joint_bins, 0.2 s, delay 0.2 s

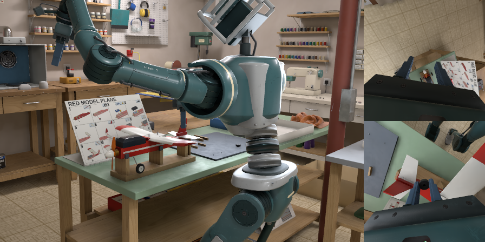R joints 91 42 -91 121 -88 91 -132, 363 -130 182, -2 -1 -100, -53 85 0, 24. L joints 115 60 -72 82 -95 113 -113, 485 413 466, 34 7 -94, 69 -70 20, 55. Torso joints 392. Base. Camera -538 1203 517, 55 -81 -19, -82 -57 2

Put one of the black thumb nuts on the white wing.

135 94 128 90 135 129 93 1 132 124 128 122 127 132 126 126 120 128 128 128
